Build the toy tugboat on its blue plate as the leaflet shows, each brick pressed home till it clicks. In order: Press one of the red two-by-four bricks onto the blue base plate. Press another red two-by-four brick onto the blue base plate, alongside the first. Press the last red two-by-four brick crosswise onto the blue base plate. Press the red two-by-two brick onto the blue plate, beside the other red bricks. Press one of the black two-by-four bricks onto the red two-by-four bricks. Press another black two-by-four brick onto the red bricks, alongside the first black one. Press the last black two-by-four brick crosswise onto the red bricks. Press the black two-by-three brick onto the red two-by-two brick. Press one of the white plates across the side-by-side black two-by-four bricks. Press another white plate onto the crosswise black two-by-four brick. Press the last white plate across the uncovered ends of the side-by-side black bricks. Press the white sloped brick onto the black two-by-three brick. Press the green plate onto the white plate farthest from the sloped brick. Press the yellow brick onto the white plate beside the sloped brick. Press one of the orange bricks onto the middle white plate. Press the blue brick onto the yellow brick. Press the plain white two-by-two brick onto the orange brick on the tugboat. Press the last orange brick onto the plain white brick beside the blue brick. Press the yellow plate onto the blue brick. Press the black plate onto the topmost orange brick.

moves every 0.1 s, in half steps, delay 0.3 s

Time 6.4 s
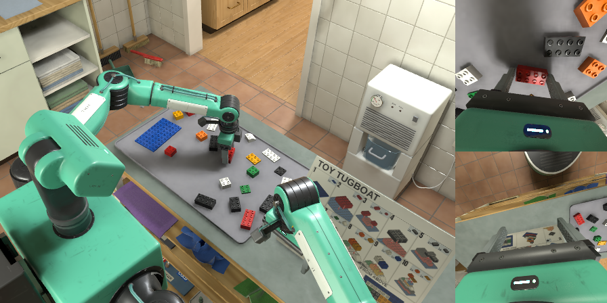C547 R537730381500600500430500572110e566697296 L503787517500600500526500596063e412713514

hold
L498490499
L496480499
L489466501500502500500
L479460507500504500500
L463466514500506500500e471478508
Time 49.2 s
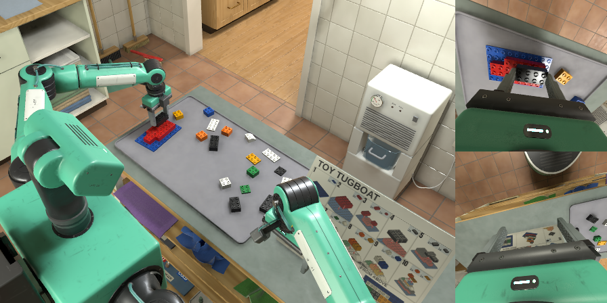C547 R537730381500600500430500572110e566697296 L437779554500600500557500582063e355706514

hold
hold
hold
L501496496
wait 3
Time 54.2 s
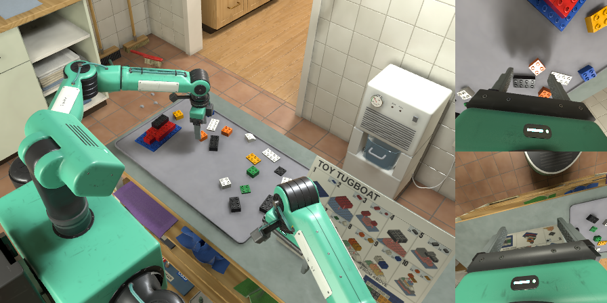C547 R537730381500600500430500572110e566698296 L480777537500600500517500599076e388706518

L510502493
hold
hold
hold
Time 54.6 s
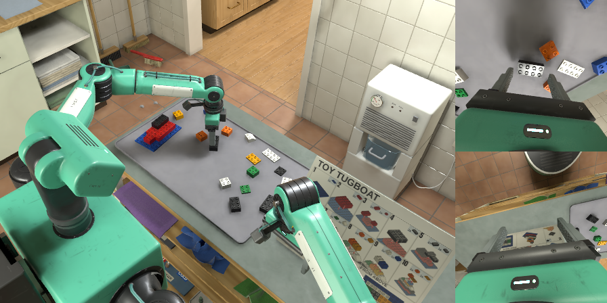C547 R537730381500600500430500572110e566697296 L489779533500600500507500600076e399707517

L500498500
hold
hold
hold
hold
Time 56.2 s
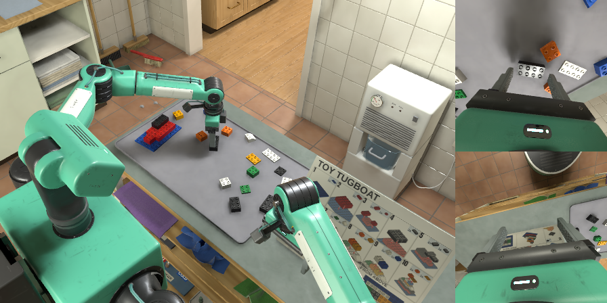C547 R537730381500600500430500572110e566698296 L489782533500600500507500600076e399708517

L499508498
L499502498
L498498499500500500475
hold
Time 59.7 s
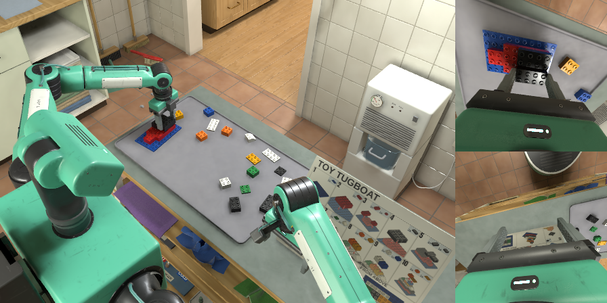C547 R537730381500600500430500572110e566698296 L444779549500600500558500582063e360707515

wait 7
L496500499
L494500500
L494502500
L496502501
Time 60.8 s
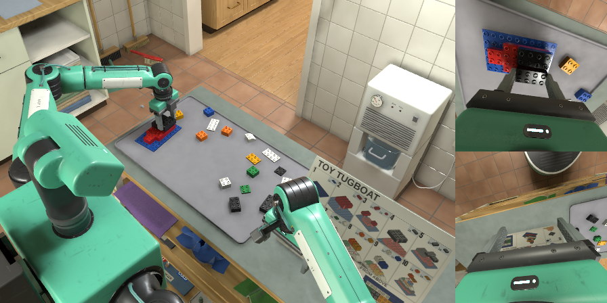C547 R537730381500600500430500572110e566698296 L445779549500600500558500582063e360707515

L498502499
L499502498
L499502498
L499504498
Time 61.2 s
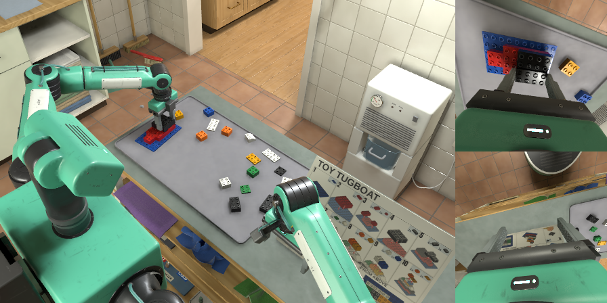C547 R537730381500600500430500572110e566698296 L444780550500600500558500582063e359707515

L499510498
L499518498
L499524498
L499528498
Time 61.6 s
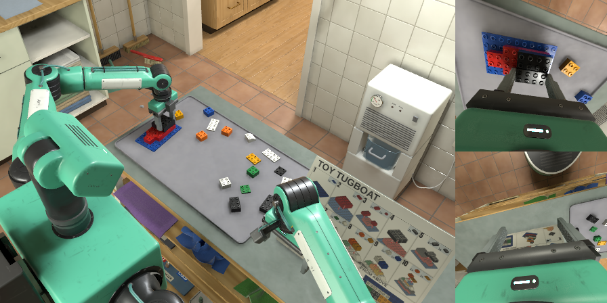C547 R537730381500600500430500572110e566698296 L444781550500600500558500582063e359707515

hold
hold
L499514498
L499506498
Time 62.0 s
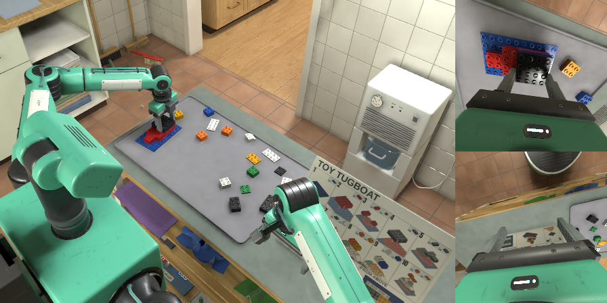C547 R537730380500600500430500572110e566698296 L444781550501600500558499582063e360708515

L499500498
L499498498500500500510
L499496498
hold
hold
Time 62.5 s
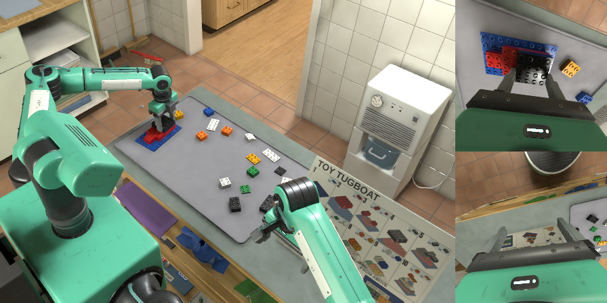C547 R537730381500600500430500572110e566698296 L444781550500600500558500582063e359708515

hold
hold
L498490499
L501480498
L507468491
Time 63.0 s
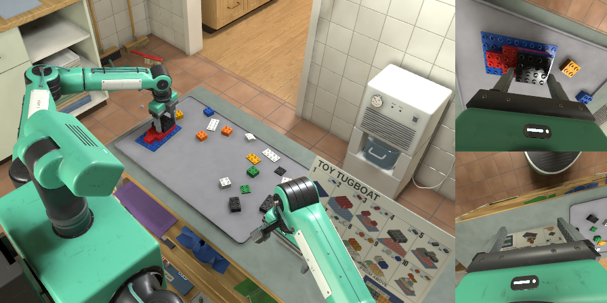C547 R537730381500600500430500572110e566698296 L444781550500600500558500582073e359708515

L516466482500500500503
L533474466e526488505
L549488452e537490508
L564496437500498500500e551494510
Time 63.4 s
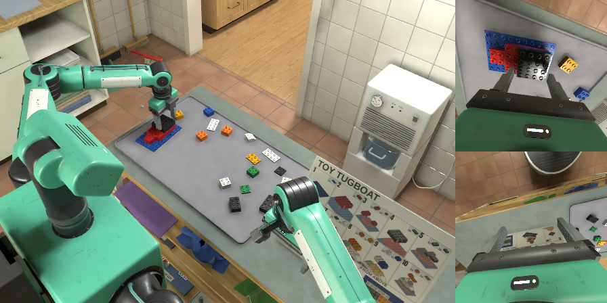C547 R537730381500600500430500572110e566698296 L445777549501600500558499582073e359707515

L572498429
L576496424
L576496422
L576500422
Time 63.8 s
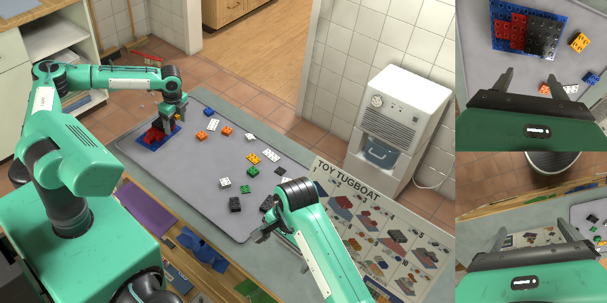C547 R537730381500600500430500572110e566698296 L456775538500600500557500582076e365705516

L578500424e578498503
L578498424500498500500e581494500
L576498424e588496496
L576500422
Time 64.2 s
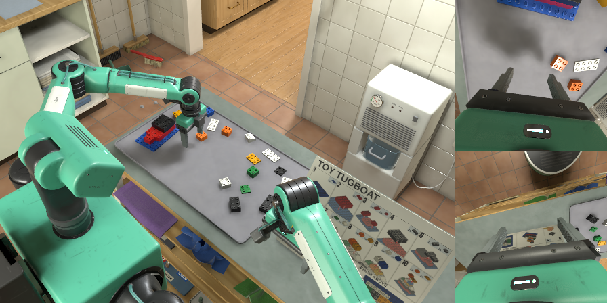C547 R537730381500600500430500572110e566698296 L473775522500600500557500582076e379705518

L576500424
L576504424
L576506424500498500500e591504478
L576506424
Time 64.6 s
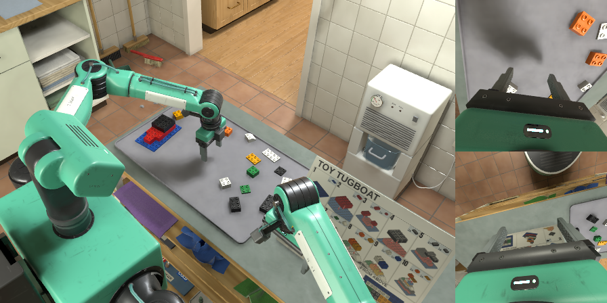C547 R537730381500600500430500572110e566698296 L490775505500600500556500583076e397704517

L578506424
L578508424
L575508426e591510457
L573508425e586506454
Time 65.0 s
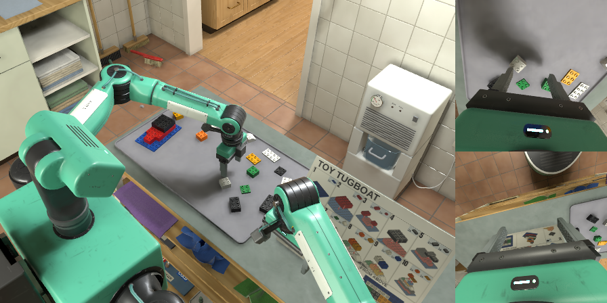C547 R537730381500600500430500572110e566698296 L507776489499600500555500583076e416706513

L573506425499498498500e585506449
Re501500504 L565506433e574512452
L555502447
L536500462
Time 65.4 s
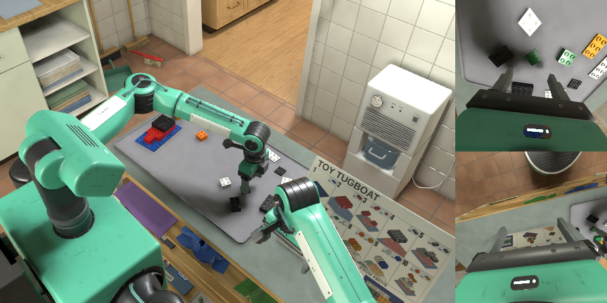C547 R537730380500600500430500572110e566697296 L524778473499600500555500583076e436707504

L521502477
hold
L501498498
hold
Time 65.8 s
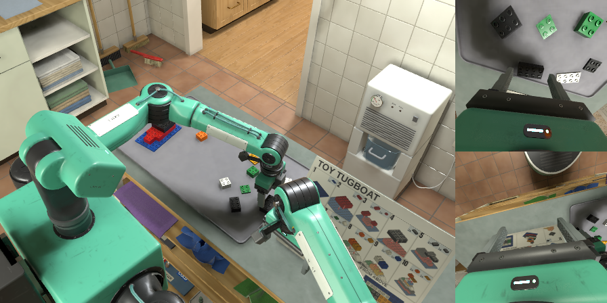C547 R537730380500600500430500572110e566697296 L535779463500600500555500584076e448709495

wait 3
L496498501
L495498503
L495498503
hold
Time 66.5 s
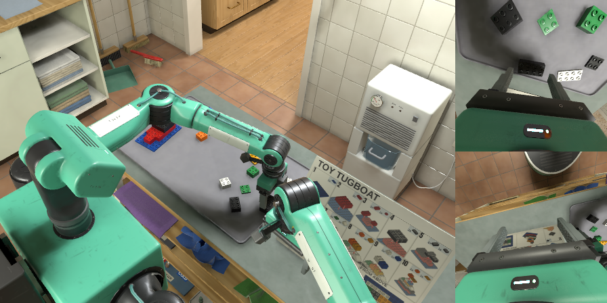C547 R537730380500600500430500572110e566697296 L536779462500600500555500584076e450710494

hold
L498506499
L496514499
L496528501
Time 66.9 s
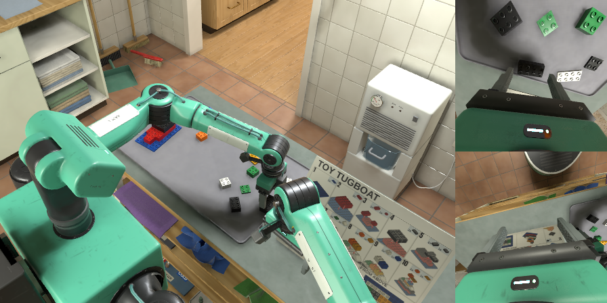C547 R537730380500600500430500572110e566697296 L536779462500600500555500584076e449710494

L498534501
L498530499
L498520499
hold
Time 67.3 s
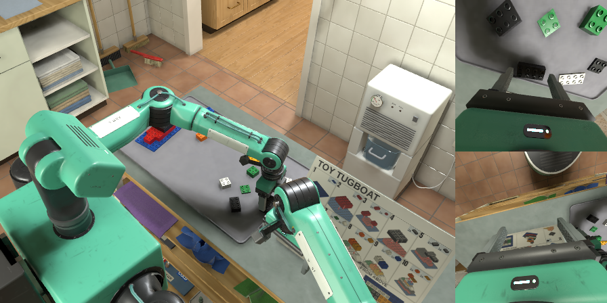C547 R537730380500600500430500572110e566697296 L536784462500600500555500584076e449712494

L496500501
L496498501500500500475
hold
L498498499
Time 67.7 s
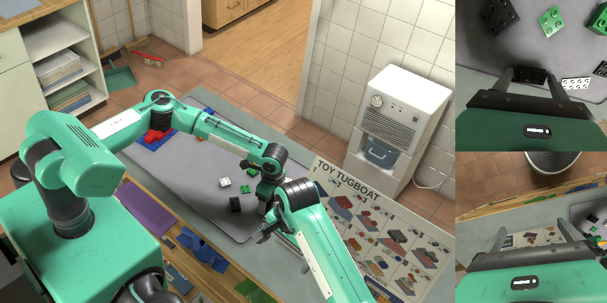C547 R537730380500600500430500572110e566697296 L536788462500600500555500584076e450715494

hold
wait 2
L491494504500496500500
L482488512500492500500e491488510
L468478524500488500500
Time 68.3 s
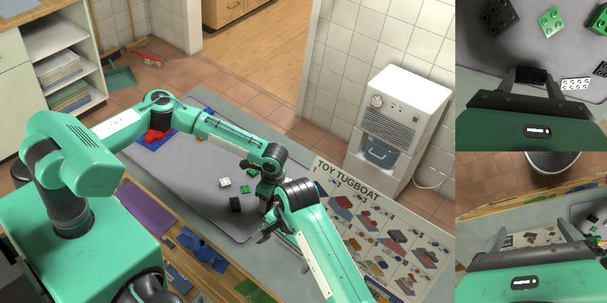C547 R537730380500600500430500572110e566697296 L536788462500600500555500584063e450715494

L455468533500482500500
L439458545500476500500
L428452555500470500500
L423452559500468500500e422472548
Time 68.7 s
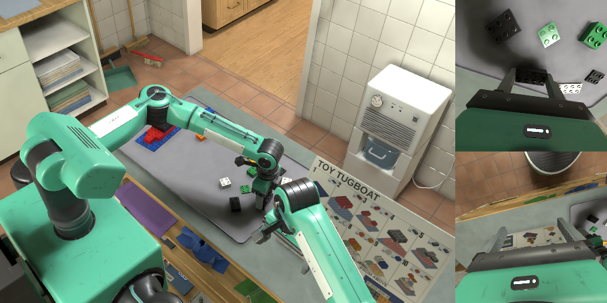C547 R537730380500600500430500572110e566698296 L531785466500600500549500587063e447712497

L421456559500468500500e420468542
L422464557499468502500
L421474559499468502500
L423484559499468502500
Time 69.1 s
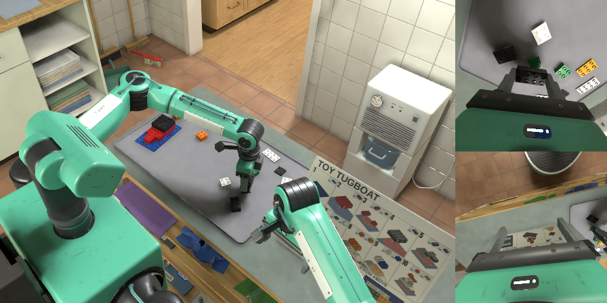C547 R537730381500600500430500572110e566698296 L516775478501600500528499596063e431707507

L421492559500468500500
L421496559500466500500e417496520
L423498559500466500500e417492516
L423498559500468500500
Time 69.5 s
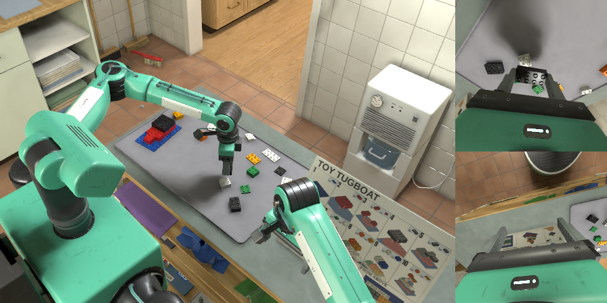C547 R537730381500600500430500572110e566698296 L500771490500600500504500600063e413703514

L423498559499468502500
L423498559499468502500
L421500559500468500500
L421500559500468500500e424502497
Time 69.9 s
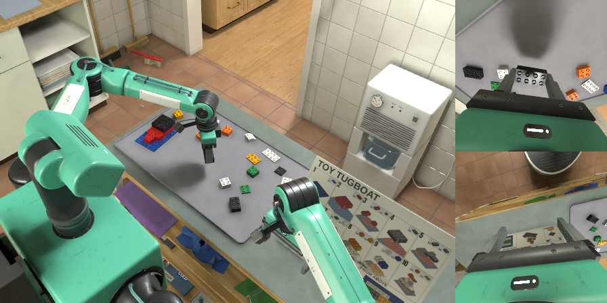C547 R537730381500600500430500572110e566698296 L483770503501600500479500598063e394702518

L423498557500466500500e427498494
L423498557502466501500e432498491
L423498559502468501500e430504489
L423498559500468500500e437502486
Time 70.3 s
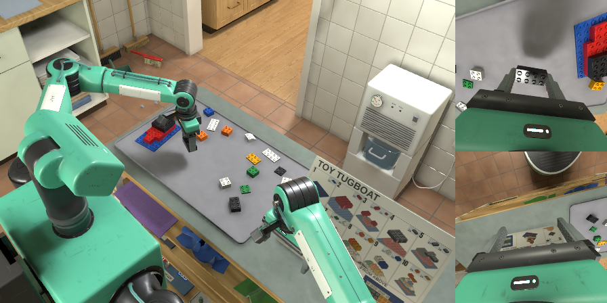C547 R537730381500600500430500572110e566697296 L466770516500600500456500590063e376703518

L423500557500468500500
L426502556500468500500
L431504553500470500500
L439516545500474500500
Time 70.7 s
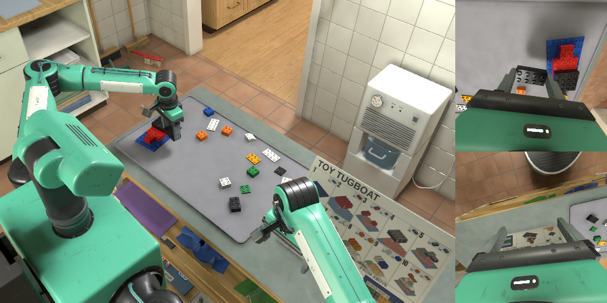C547 R537730381500600500430500572110e566697296 L450771529500600500435500576063e360703515

L453524534500480500500
L469530520501488502500
L485530510502494501500
L493522504
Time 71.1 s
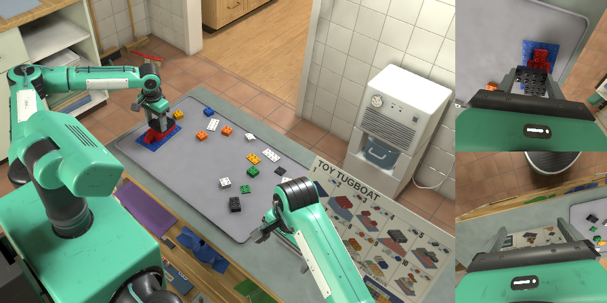C547 R537730381500600500430500572110e566698296 L436773539501600500421501561063e349705512

L496512501500498500500
L499504498
hold
hold
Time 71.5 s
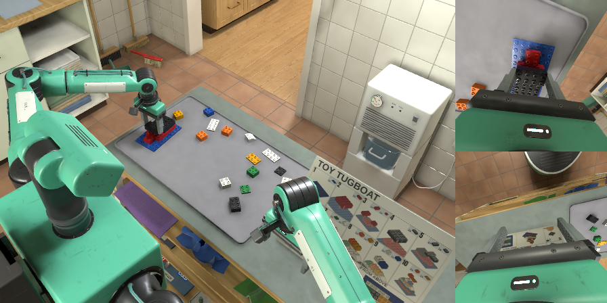C547 R537730381500600500430500572110e566698296 L433779542500600500418500558063e347707511

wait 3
L501496496
hold
L501498498
L501498498
hold
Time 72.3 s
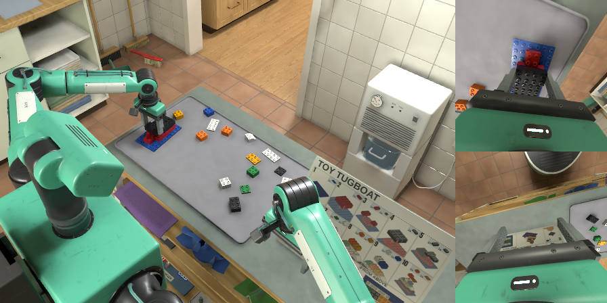C547 R537730381500600500430500572110e566698296 L433779542500600500418500557063e347707511

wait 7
L501500498
hold
L501500498
L502502499
hold
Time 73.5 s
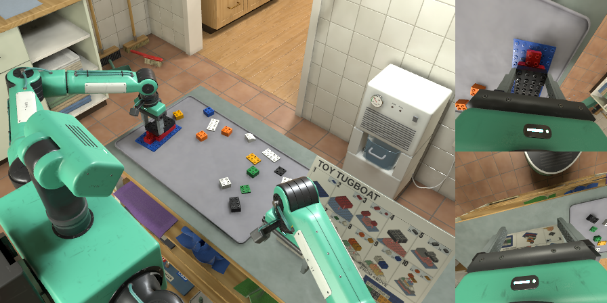C547 R537730381500600500430500572110e566698296 L433779541500600500418500557063e347707511

L500502500
L498502499
L499504498
L499510498
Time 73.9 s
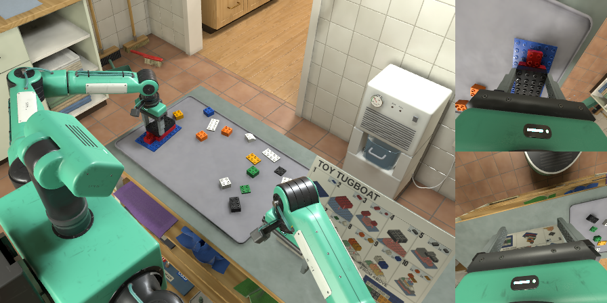C547 R537730381500600500430500572110e566698296 L434780541500600500418500557063e348707511

L499518498
L499524498e507498504
L499528498
hold
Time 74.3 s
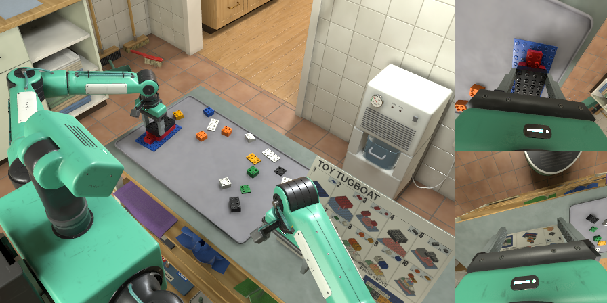C547 R537730381500600500430500572110e566698296 L434781542500600501418500557063e348707511

hold
L499514498
L499506498
L499502498
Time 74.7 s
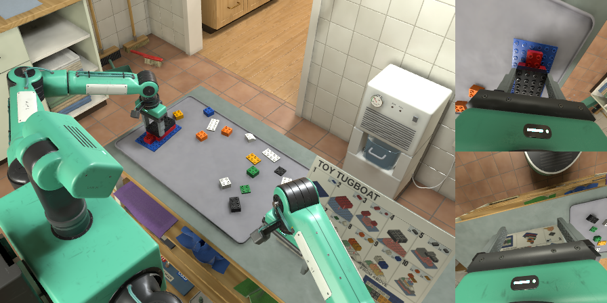C547 R537730380500600500430500572110e566697296 L434781542500600501418500557063e348707511

L499498498500500500510
hold
hold
L499496498
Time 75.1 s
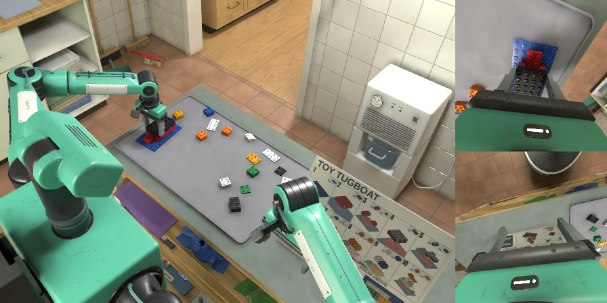C547 R537730381500600500430500572110e566698296 L434781542500600501418500557063e348707511

hold
hold
hold
L499488498
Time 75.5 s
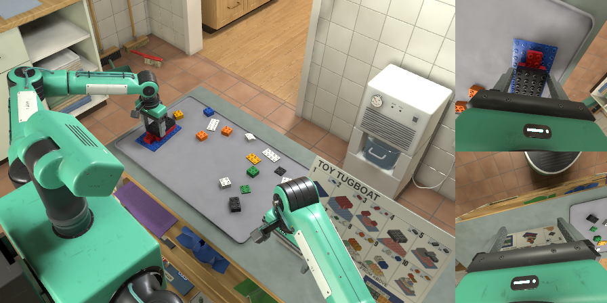C547 R537730381500600500430500572110e566697296 L434781542500600501418500557073e348707511

L501478496498500499500
L507468490498498499500
L516468480500496500470
L534476462500490500500
L549488443500484500500
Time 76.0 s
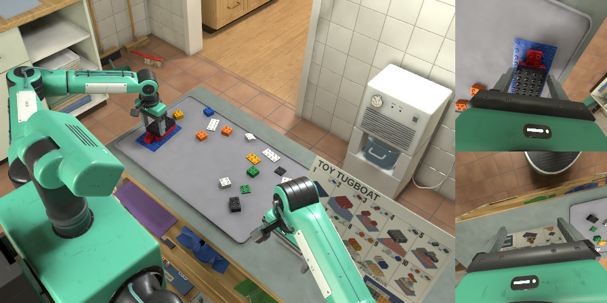C547 R537730381500600500430500572110e566697296 L434779541500600500418500557073e347706511

L564496429500482500500
L573498419499480502500e563496520
L576498416500478500500e574490519
L576500414500476500500
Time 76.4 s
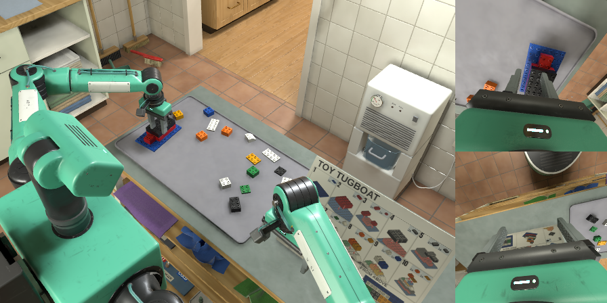C547 R537730381500600500430500572110e566697296 L441774534501600500414500551043e351705512

L574500415500476500500
L576498416500478500500
L576500416500478500500e589500509
L574502415498478499500e595498504
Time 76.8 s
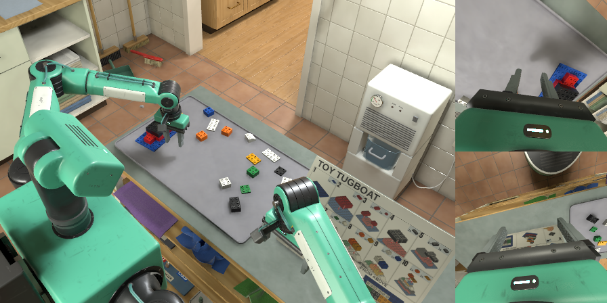C547 R537730381500600500430500572110e566698296 L457775517500600500407500537043e365704516

L573504417498476499500
L575504417501476498500
L574510415501478498500
L576510416500478500500e604510484
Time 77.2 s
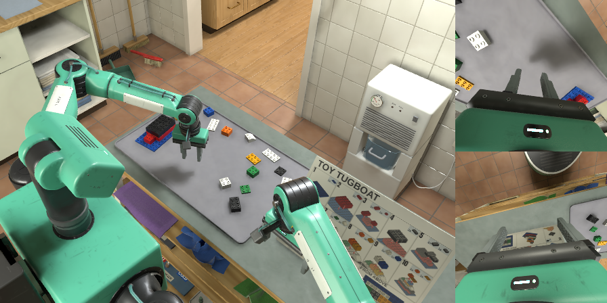C547 R537730381500600500430500572110e566698296 L474775499499600500402499521043e384704518

L575510417500478500500e605506476
L573510419501478498500e602506471
L564508427501480498500
L555504437500484500500
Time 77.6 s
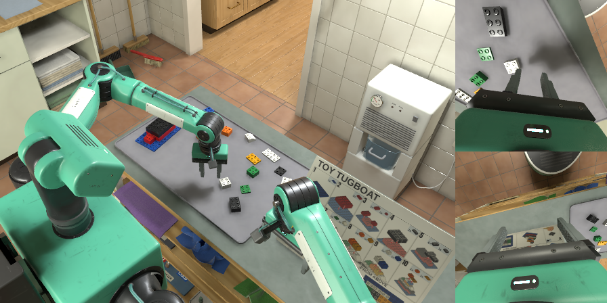C547 R537730381500600500430500572110e566697296 L490777481500600500400500503043e406706516

L537502457498488499500
L522502473499492498500
L507500490
hold
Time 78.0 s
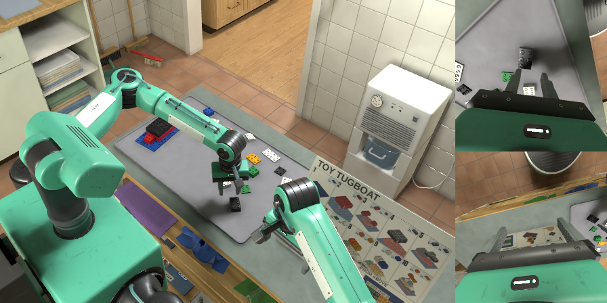C547 R537730380500600500430500572110e566698296 L505779465499600501401499489043e426708509

L498498501
hold
hold
hold
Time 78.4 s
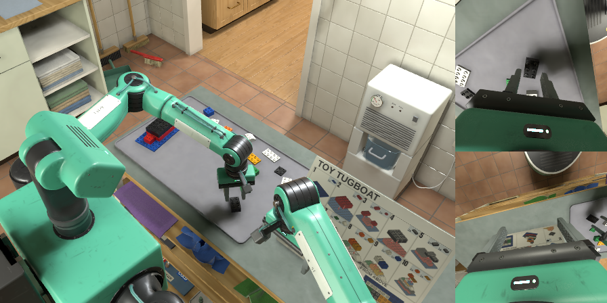C547 R537730381500600500430500572110e566698296 L508779462500600500401500485043e429709508

hold
hold
L496498501
L495500503
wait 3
L498504499
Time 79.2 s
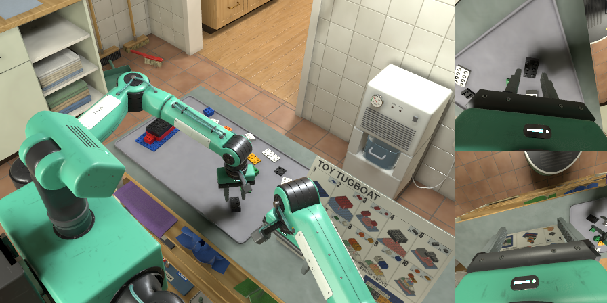C547 R537730380500600500430500572110e566698296 L508779462500600500401500485043e429709508

L499514498
L499526498
L499534498
L496530499
L498520499
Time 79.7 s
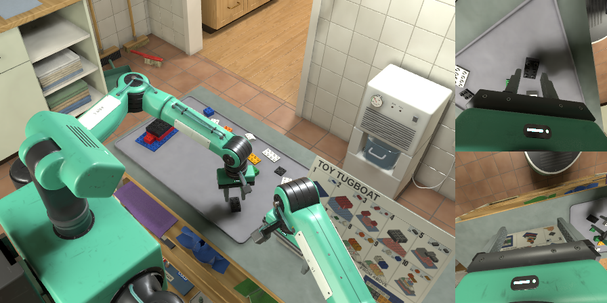C547 R537730380500600500430500572110e566698296 L508781462500600500401500485043e429710508

L498510499e505500497
hold
hold
L496498499500500500476
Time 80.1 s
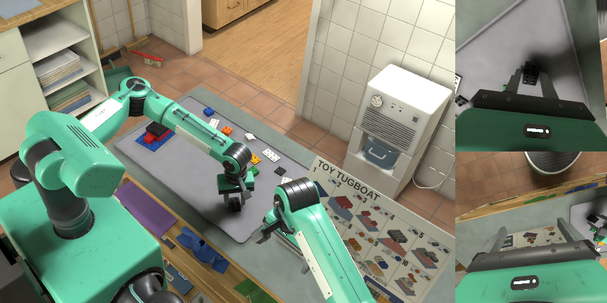C547 R537730381500600500430500572110e566698296 L508787462500600500401500485043e430713507

hold
hold
hold
hold
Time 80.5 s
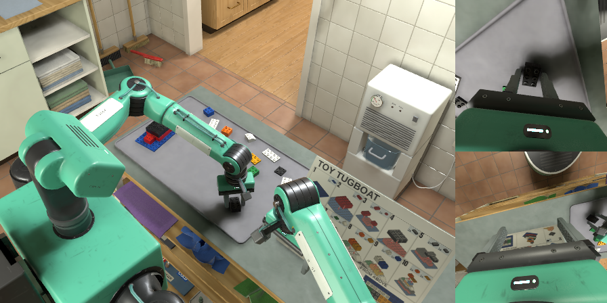C547 R537730380500600500430500572110e566697296 L508788462500600500401500485039e430713507

hold
L492492506
L484482514500504500500
L470466525500508500500
L457454536500510500500
L443446548500514500500
